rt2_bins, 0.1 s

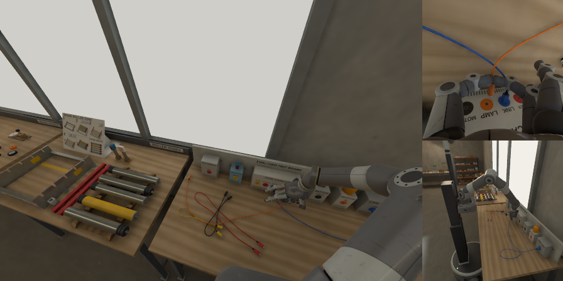R 579 -124 53, 5 30 -95, -4 95 30, 0, tips 0 -12 157, 30 95 176, 0 10 159, -30 95 176. Base. Camera 23 174 899, 75 17 -64, 22 -98 0

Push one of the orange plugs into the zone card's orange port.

0 131 127 127 128 128 128 255 128 127 128 128 128 128 128 129 128 128 128 128 128 128 128
